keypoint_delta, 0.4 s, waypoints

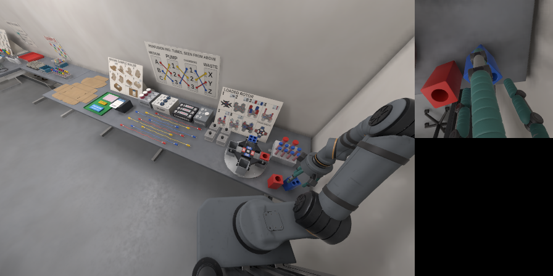R 479 725 278, 0 100 0, 98 0 21, 71. Base. Camera 1632, 0 79 61, 100 0 0

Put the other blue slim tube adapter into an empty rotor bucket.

R501510499519501506480500497
